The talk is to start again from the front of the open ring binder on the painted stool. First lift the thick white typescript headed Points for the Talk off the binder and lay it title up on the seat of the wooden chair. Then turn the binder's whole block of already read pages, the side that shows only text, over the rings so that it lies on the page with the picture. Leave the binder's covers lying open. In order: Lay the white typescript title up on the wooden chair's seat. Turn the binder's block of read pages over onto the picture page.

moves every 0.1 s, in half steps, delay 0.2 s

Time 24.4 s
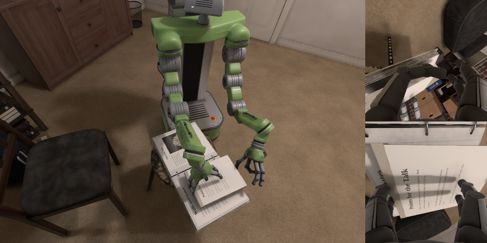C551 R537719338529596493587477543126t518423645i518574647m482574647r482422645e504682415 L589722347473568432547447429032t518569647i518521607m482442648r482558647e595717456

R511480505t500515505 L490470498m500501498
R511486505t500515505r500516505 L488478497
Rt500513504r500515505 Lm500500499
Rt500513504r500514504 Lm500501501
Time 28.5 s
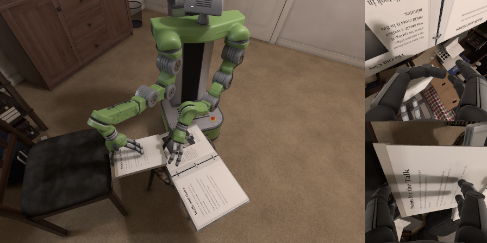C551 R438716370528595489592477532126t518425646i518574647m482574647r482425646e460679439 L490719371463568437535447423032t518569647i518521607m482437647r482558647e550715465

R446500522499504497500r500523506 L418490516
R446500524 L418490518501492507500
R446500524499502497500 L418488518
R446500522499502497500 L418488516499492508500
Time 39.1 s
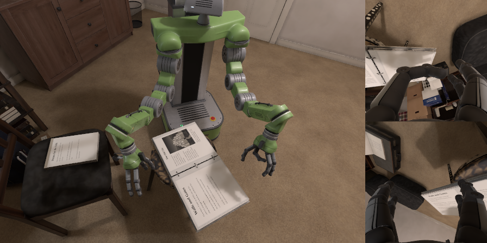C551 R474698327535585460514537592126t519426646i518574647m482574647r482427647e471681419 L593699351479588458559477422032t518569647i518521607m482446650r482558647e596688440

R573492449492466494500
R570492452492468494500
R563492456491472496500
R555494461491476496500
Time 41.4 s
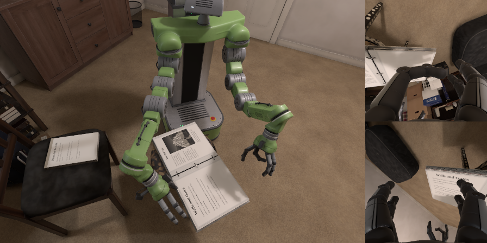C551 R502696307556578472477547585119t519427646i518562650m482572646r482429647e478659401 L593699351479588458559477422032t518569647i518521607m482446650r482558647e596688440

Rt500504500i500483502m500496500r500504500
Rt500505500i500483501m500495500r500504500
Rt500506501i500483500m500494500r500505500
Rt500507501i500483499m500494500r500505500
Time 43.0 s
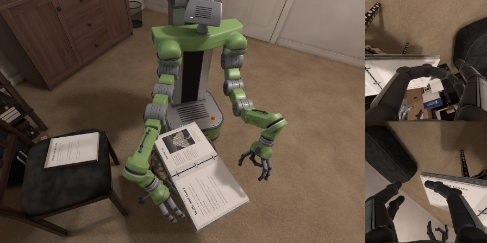C551 R502713307556578472477547585046t518442647i518505645m482558647r482442647e478676401 L593716351479588458559477422032t518569647i518521607m482446650r482558647e596704441

R501502503e502506496
Re503500499 L499498502
hold
hold
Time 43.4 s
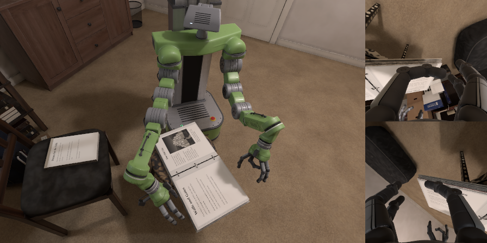C551 R502714307556578472478547585046t518442647i518505645m482558647r482442647e478679400 L593718351479588458559476422032t518569647i518521607m482446650r482558647e596706440

R504508506 L499508502
R506518507 L497518501
R506528507 L496528500
R506534507 L495532502
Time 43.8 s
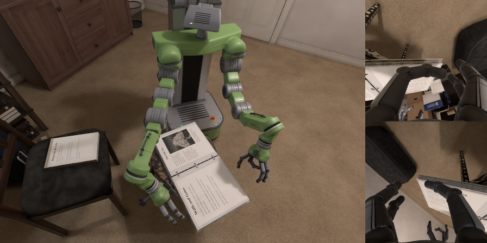C551 R503717308556578472477547585046t518442647i518505645m482558647r482442647e478681401 L592720351479588458559477422032t518569647i518521607m482446650r482558647e596708441

R507538508 L493534501
R507536508 L493534501
R506532507 L494532499
R506530505 L494530499
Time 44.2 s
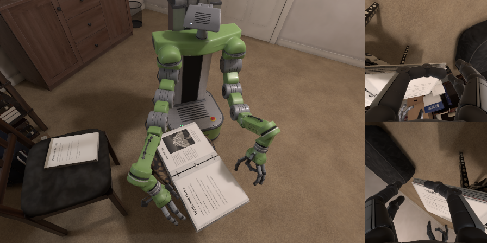C551 R504726309556578472477547585046t518442647i518505645m482558647r482442647e479689402 L591728351479588458559477422032t518569647i518521607m482446650r482558647e595712442

R508524506 L494524499
R508520506 L496520500
R506514505 L496514500
R505508504 L496510498
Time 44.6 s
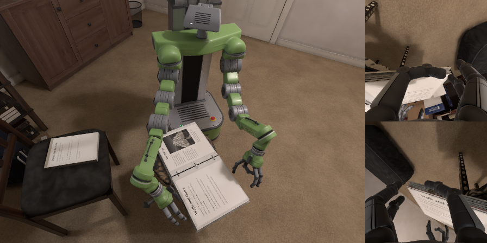C551 R506731309556578472478547585046t518442647i518505645m482558647r482442647e480694403 L589733350479588458558477422032t518569647i518521607m482446650r482558647e594716443

R507504508 L495506498
R511502509 L490502498
R514498508 L486498496
R516496509 L485498493
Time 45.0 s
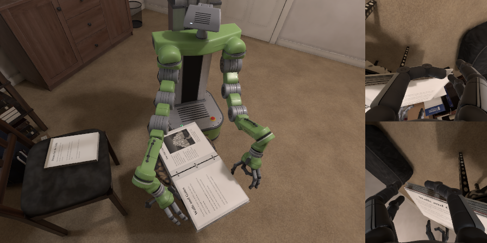C551 R507733310556578472477547585046t518442647i518505645m482558647r482442647e481697404 L588735349479588458559477422032t518569647i518521607m482446650r482558647e593716443

R520496509e508504506 L484498493e495498496
R525496509m500503500e512504503 L479498493
Rm500506499e510506502 L479498493
R524496506m500510499
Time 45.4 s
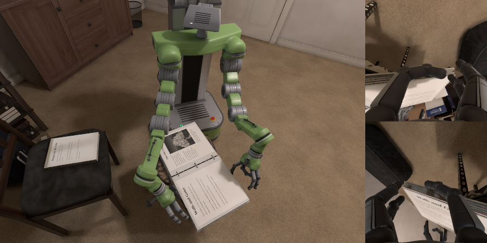C551 R507733311554579471475548584046t518442647i518505645m482554647r482442647e481698405 L587735349480589459556476421032t518569647i518521607m482446650r482558647e593715442

R524496506m500512498
Rm500513498
Rm500513498
hold
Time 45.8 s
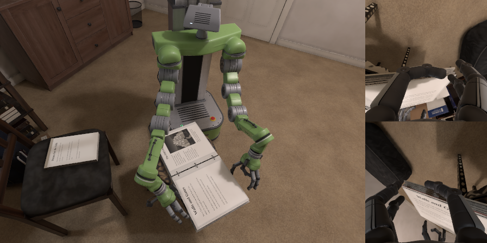C551 R507732311554579472473548584046t518442647i518505645m482557646r482442647e482698405 L587735349480589460555477420032t518569647i518521607m482448650r482558647e593715442

Rm500508499
Rm500506500
Rm500503501
R523500503m500500502 L481496494
R524496504m500498502 L479494493
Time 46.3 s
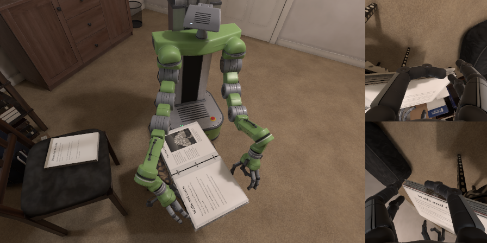C551 R507732312554579472473548583046t518442647i518505645m482560646r482442647e482697404 L587735349480589460555476420032t518569647i518521607m482449650r482558647e593715442

R527492503m500497502 L477488492
R529486504m500495502 L475482491493492506500
R531480505m500494501 L475476491
R531476505m500493500 L475472493493492506500
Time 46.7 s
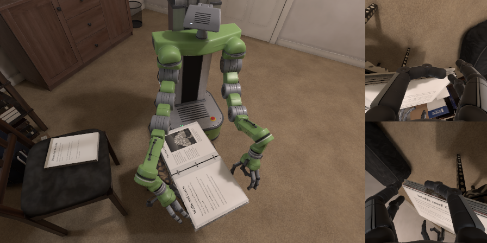C551 R508732312554580473472548583046t518442647i518505645m482559647r482442647e482697404 L587735348481590460555476420032t518569647i518521607m482449650r482558647e592715442

R529474504m500496499 L473468492493492506500
R527470503m500497499 L472466494492492507500
R527466503m500498499 L473464497492492507500
R525464507m500500501 L472462499490492507500
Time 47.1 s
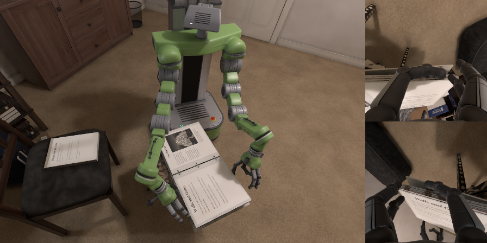C551 R508728312554580473472548583046t518442647i518505645m482556646r482442647e482695404 L587730348482589458554473420032t518569647i518521607m482455650r482558647e592713441

R525462509506510492500m500500502 L471460500490492507500
R524460511m500498503 L471458502490494507500
R522460514m500496503 L470456504490494507500
R521460516m500495503 L467454509490494507500
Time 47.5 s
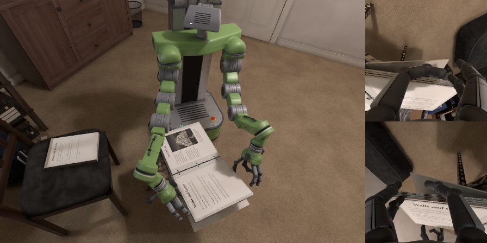C551 R508721313553580473471547583046t518442647i518505645m482558646r482442647e482691404 L587723349484588455554469422032t518569647i518521607m482456651r482558647e591712441

R520460518 L464452512492494507500
R516460523 L463452514492494507500
R515460526m500496501 L461454518490494507500
R516462529m500497500 L462456522
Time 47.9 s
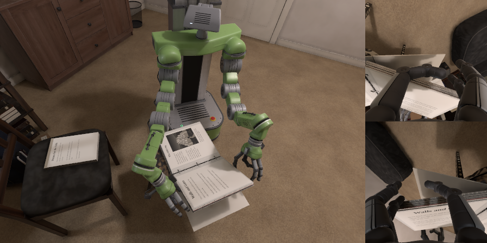C551 R506713316553580473471547583046t518442647i518505645m482557648r482442647e481689405 L585715352486586451554465423032t518569647i518521607m482458651r482558647e590710442

R514462533m500499499 L460458526493496510500
R510464535503510488500m500500498 L457460527493496510500
R509466539m500502498 L456464531494496508500
R508470541503508488500m500502499 L454468534494496508500
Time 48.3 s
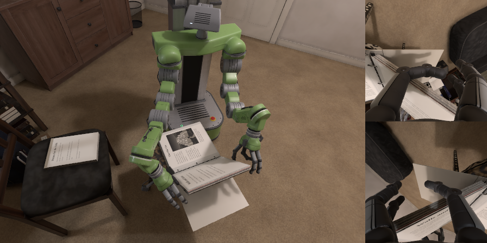C551 R503706321553580473472547583046t518442647i518505645m482556646r482442647e479689408 L582707358487584448554462425032t518569647i518521607m482460651r482558647e588709445

R507474543m500502501 L455472537494496508500
R504478545502510490500m500496504 L454476539494496508500
R503484547500510489500m500494504 L453482541494498508500
R503490547m500494504 L453486542494498508500
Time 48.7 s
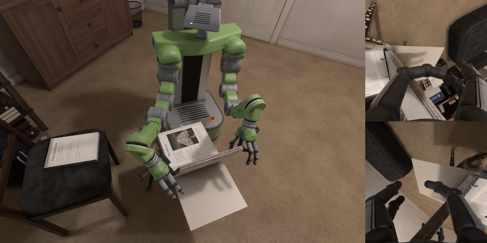C551 R499701330554579472472549583046t518442647i518505645m482560644r482442647e477690414 L578702366489583446553459426032t518569647i518521607m482463650r482558647e585709450

R503494547m500494504 L452490544
R503500547503508488500m500495503 L453494542496498509500
R503504547m500499502 L453500542
R505512544m500504501 L452506540
